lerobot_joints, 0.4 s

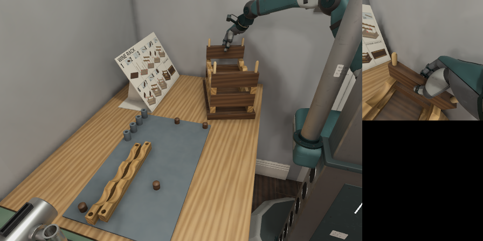R joints -51 35 74 35 36, 472 559 980, -23 27 -93, 91 39 -11, 19, tips 16 29 124, 21 63 124, 5 63 125. Torso joints 527. Base. Camera -711 341 1403, 74 30 -60, 36 -93 -3
{"j1.pos": -51.0, "j2.pos": 35.3, "j3.pos": 74.4, "j4.pos": 34.8, "j5.pos": 35.7, "grip.pos": 20, "thumb_x.pos": 16.1, "thumb_y.pos": 28.7, "thumb_z.pos": 123.6, "index_x.pos": 21.5, "index_y.pos": 62.8, "index_z.pos": 124.3, "middle_x.pos": 4.7, "middle_y.pos": 62.8, "middle_z.pos": 124.7, "t1.pos": 527.1, "forward.pos": 0.0, "left.pos": 0.0, "turn_left.pos": 0.0}

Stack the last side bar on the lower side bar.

{"j1.pos": -51.0, "j2.pos": 35.6, "j3.pos": 75.3, "j4.pos": 33.5, "j5.pos": 35.7, "grip.pos": 5, "thumb_x.pos": 16.1, "thumb_y.pos": 33.7, "thumb_z.pos": 122.1, "index_x.pos": 21.0, "index_y.pos": 59.3, "index_z.pos": 123.3, "middle_x.pos": 4.7, "middle_y.pos": 60.3, "middle_z.pos": 123.7, "t1.pos": 527.2, "forward.pos": 0.0, "left.pos": 0.0, "turn_left.pos": 0.0}
